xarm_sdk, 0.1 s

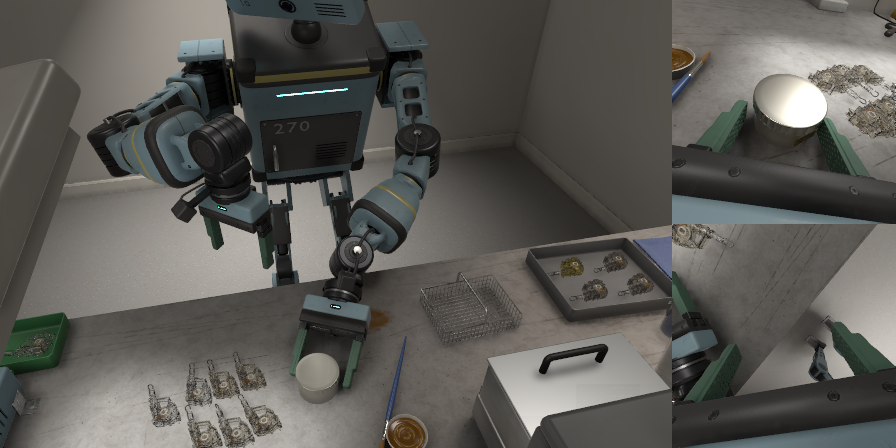R 584 -199 131, 0 1 -100, -65 -76 -1, 100. L 777 -97 14, 82 -42 -38, -46 -89 0, 78. Camera 1215 -151 652, -78 15 -61, 20 98 -2
right.set_servo_cartesian([583.9, -198.6, 131.3, -179.7, 0.3, -40.5])
right.set_gripper_position(769)
left.set_servo_cartesian([777.2, -97.4, 14.0, -179.4, -67.6, -28.0])
left.set_gripper_position(601)

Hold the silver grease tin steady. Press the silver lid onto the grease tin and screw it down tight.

right.set_servo_cartesian([584.1, -198.4, 131.0, -179.7, 0.4, -40.5])
left.set_servo_cartesian([775.7, -96.1, 15.0, -179.2, -67.5, -28.1])
left.set_gripper_position(632)
